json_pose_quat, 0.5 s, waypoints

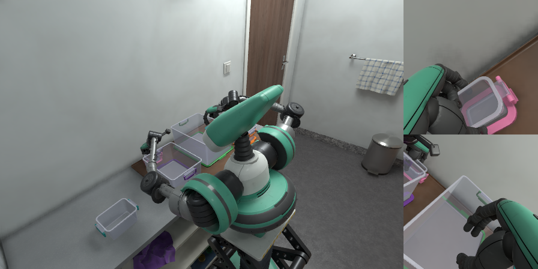R 462 -248 242, 13 2 -99, 98 17 14, 33, tips 15 22 124, 24 71 125, 7 71 125, -10 40 66, -21 39 60. L 713 23 49, 0 -1 -100, -100 -1 0, 35, tips 15 -13 124, 15 -82 126, 6 -43 73, -10 -40 64, -21 -39 58. Base. Camera -286 542 866, 61 -58 -54, -71 -70 -6
{"right": {"position": [0.462, -0.248, 0.242], "rotation": [0.043, 0.644, 0.762, 0.052], "gripper": 0.033, "thumb": [0.015, 0.022, 0.124], "index": [0.024, 0.071, 0.125], "middle": [0.007, 0.071, 0.125], "ring": [-0.010, 0.040, 0.066], "little": [-0.021, 0.039, 0.060]}, "left": {"position": [0.713, 0.023, 0.049], "rotation": [0.003, 0.710, -0.704, 0.000], "gripper": 0.035, "thumb": [0.015, -0.013, 0.124], "index": [0.015, -0.082, 0.126], "middle": [0.006, -0.043, 0.073], "ring": [-0.010, -0.040, 0.064], "little": [-0.021, -0.039, 0.058]}, "base": [0.000, 0.000, 0.000]}

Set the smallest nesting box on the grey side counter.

{"right": {"thumb": [0.015, 0.023, 0.124], "index": [0.023, 0.072, 0.125], "ring": [-0.010, 0.040, 0.065]}, "left": {"position": [0.715, 0.032, 0.049], "rotation": [0.003, 0.673, -0.740, 0.000], "gripper": 0.018, "thumb": [0.016, -0.027, 0.123], "index": [0.016, -0.068, 0.125], "middle": [0.006, -0.043, 0.067], "ring": [-0.010, -0.040, 0.059], "little": [-0.020, -0.039, 0.055]}, "base": [0.000, 0.001, 0.000]}
